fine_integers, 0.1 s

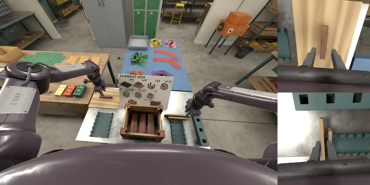R 397 -363 106, 0 1 -100, -100 1 0, 16. L 585 305 106, 0 0 -100, 100 -8 0, 40. Base. Head 0 55. Camera 129 -1 764, 57 0 -82, 0 -100 0
39748,-36327,10625,-22074,22325,86,1586,58519,30525,10565,-23072,-21298,-8,4000,0,0,0,-6,9614

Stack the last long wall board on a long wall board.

40161,-37202,9619,-21723,22751,11,1587,58502,30548,10571,-23067,-21314,-4,4000,8,10,2,10,9609
